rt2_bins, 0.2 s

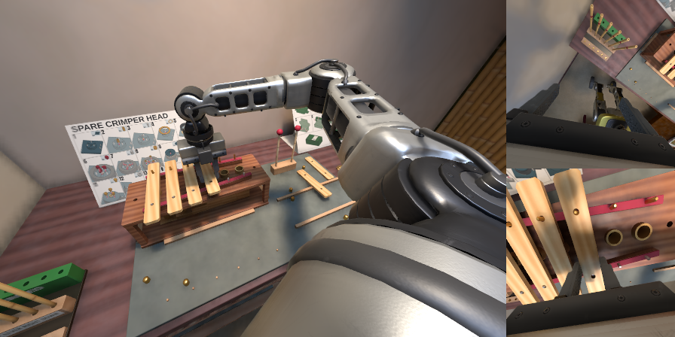R 446 -233 183, -1 0 -100, -38 -92 1, 33. L 371 291 454, 0 0 -100, 0 -100 0, 110. Base. Head -46 40. Camera 99 -61 519, 53 -55 -64, -72 -70 0

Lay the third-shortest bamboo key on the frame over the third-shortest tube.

0 128 128 122 128 128 128 252 128 128 128 128 128 128 0 128 128 128 128 128
